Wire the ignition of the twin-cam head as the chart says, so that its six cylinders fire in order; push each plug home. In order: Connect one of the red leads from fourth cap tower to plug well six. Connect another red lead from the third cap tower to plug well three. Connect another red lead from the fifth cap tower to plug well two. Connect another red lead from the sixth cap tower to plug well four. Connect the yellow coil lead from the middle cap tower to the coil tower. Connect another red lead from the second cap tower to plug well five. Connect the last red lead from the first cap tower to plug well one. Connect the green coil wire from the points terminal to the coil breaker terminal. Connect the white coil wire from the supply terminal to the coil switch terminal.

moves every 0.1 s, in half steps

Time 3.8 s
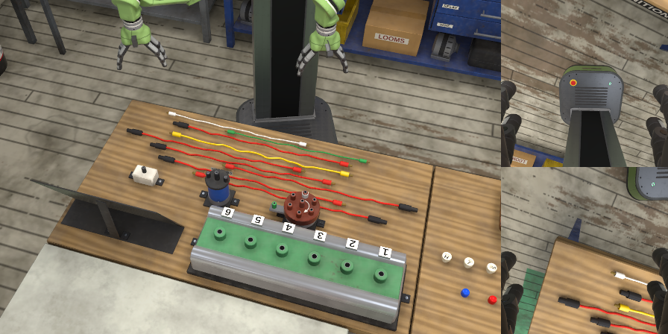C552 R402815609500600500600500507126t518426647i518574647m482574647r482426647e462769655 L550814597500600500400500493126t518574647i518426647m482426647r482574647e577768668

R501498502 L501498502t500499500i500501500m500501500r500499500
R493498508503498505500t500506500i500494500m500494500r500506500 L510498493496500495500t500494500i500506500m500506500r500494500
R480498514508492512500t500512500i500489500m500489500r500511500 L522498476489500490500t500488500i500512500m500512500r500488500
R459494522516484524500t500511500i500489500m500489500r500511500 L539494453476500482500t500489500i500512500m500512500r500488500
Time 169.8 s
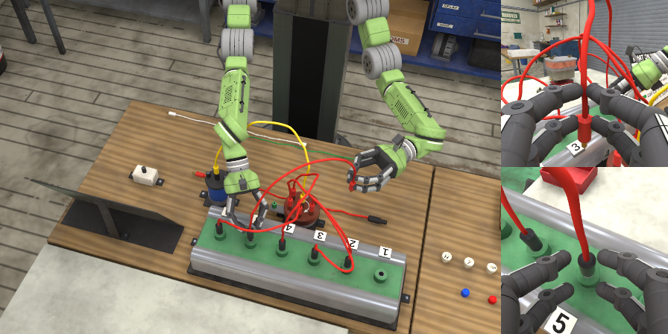C552 R491819452518570431402503478024t519480646i518520647m482519646r482481646e484769573 L560792469416500446446500584002t519508645i518490645m482489646r482513646e591790577

hold
Rt500502500i500497500m500498500r500502500 Lm500532482
Rt500504500i500495500m500496500r500504500
Rt500504500i500495500m500496500
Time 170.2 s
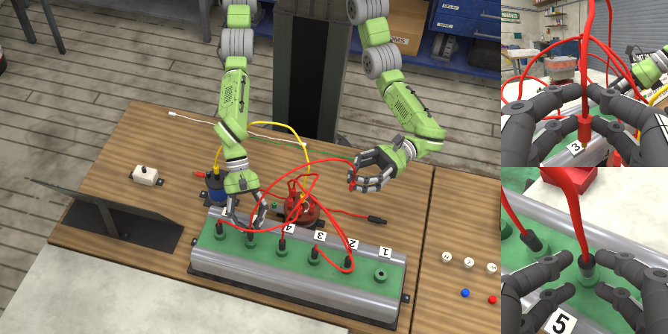C552 R491819452518570431402503478020t519482646i518518647m482518646r482482646e484769573 L560792469416500446446500584002t519508645i518490645m482488646r482513646e591790577

Rt500504500i500495500m500496500r500504500
Rt500504500i500495500m500496500r500504500 Lr500467482
Rt500504500i500495500m500496500r500504500
Rt500504500i500495500m500496500r500504500
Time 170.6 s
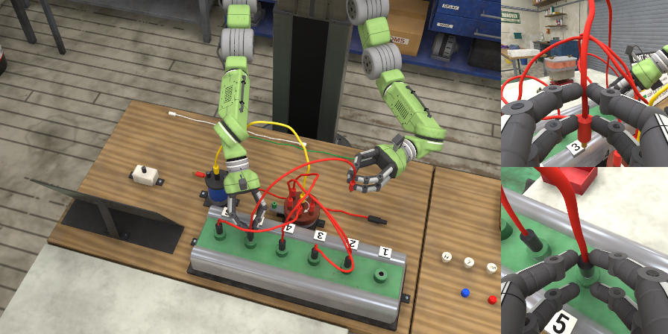C552 R491819452518570431402503478009t519487646i518512647m482513646r482487646e484769573 L560792469416500446446500584002t519508645i518490645m482488646r482513646e591790577

Rt500504500i500494499m500496500r500504500
Rt500504500i500499499m500496500r500504500
Rt500504500m500495500r500504500 Lm500531482
Rt500505500i500500499m500495500r500505500 Lr500468482
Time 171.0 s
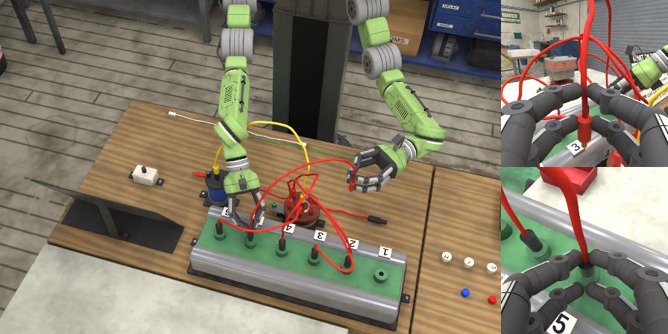C552 R491819452518570431402503478005t519491647i518512647m482508646r482491646e484769573 L560792469416500446446500584002t519508645i518490645m482488646r482513646e591790577

Rt500505500m500495500r500505500
Rt500505500m500495500r500505500
Rt500506500m500494500r500506500
Rt500502499m500497499r500503499
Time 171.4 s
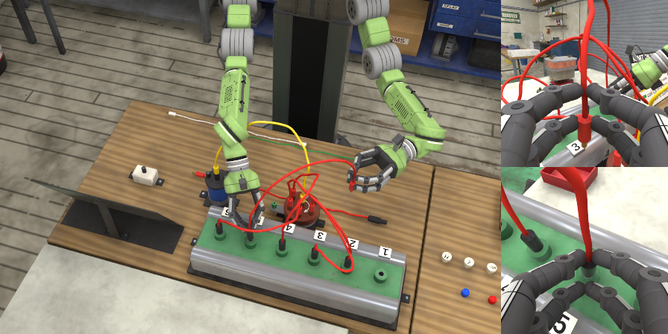C552 R492819452518570431402503478004t519495647i518515648m482506648r482493648e484769573 L560792469416500446446500584002t519508645i518490645m482488646r482513646e591790577

Rt500516491i500474488m500476486r500524486
Rt500526483i500460476m500462473r500538473
Rt500525485i500462478m500465476r500535476
R500500504
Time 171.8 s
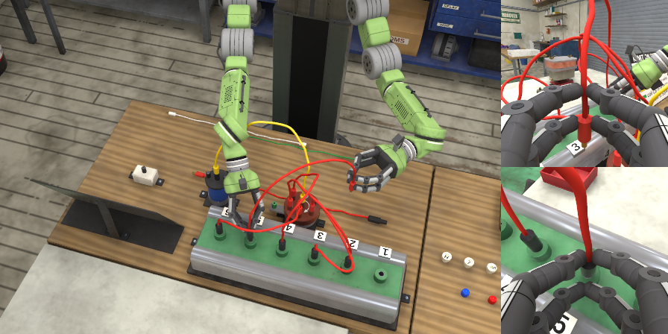C552 R491819452518570431402503478003t519496647i518515647m482505647r482495647e484769573 L560792469416500446446500584002t519508645i518490645m482488646r482513646e591790577

R500510504t500525485m500465476r500535476
R498520505t500528482i500458474m500462472r500538472
R497528508t500532478i500453467m500457465r500543465
R499538512t500535474i500449461m500453458r500547459
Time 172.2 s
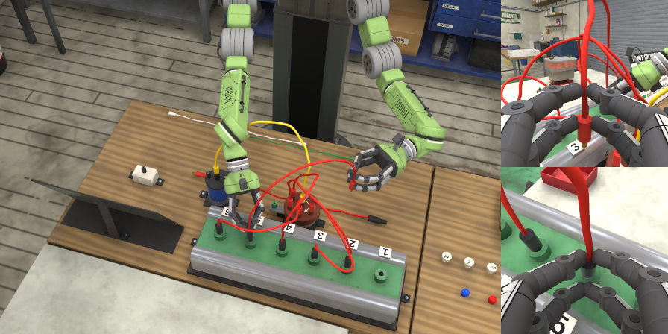C552 R491820452518569430402503478002t519496647i518515647m482504647r482495647e484769573 L560792469416500446446500584002t519508645i518490645m482488646r482513646e591790577

R499546512t500538469i500445454m500450451r500550451
R497550512t500541464i500443446m500447443r500552443
R497552517t500543461i500441441m500446438r500554438
R496560520
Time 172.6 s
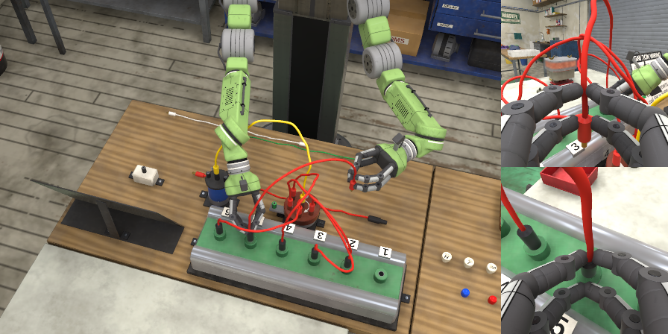C552 R492822452518567428402502478002t519497646i518515647m482504647r482496646e484771574 L560792469416500446446500584002t519508645i518490645m482488646r482513646e591790577

R497570521
R496578524i500441442
R496574524
R496564524
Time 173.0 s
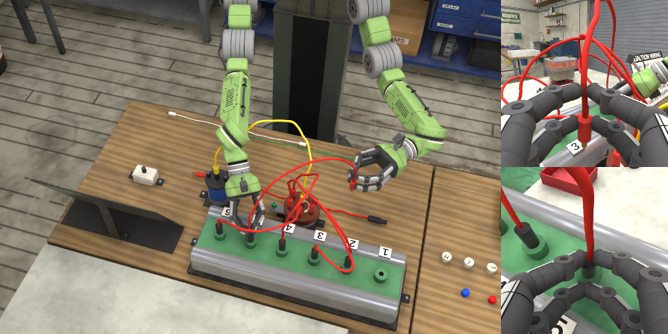C552 R492824452517565426402502478002t519496645i518515646m482504647r482496646e484772574 L560792470416500446446500584002t519508645i518490645m482488646r482513646e591790577

R496548520
R495530513
R495512509
R496496506
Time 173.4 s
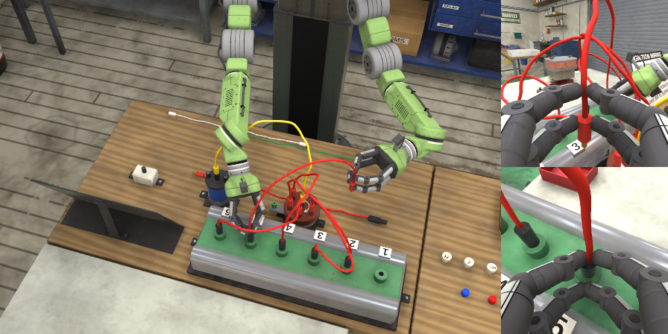C552 R492823452518568429402502478002t519496645i518514646m482504647r482496646e484770573 L560792469416500446446500584002t519508645i518490645m482488646r482513646e591790577

R496496506
R496496506
R496498506
hold
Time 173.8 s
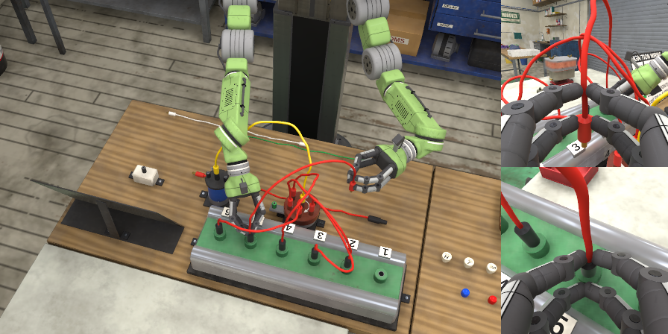C552 R492823452518570431402503478002t519496645i518514646m482504647r482496646e484769573 L560792469416500446446500584002t519508645i518490645m482488646r482513646e591790577

hold
hold
hold
R498498505
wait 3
Rt500541465i500443446m500448442r500552443
Rt500526482i500456470m500462469r500537469
R496498506t500499497i500487494m500496494r500504494
Rt500484501i500505500m500515500r500485500
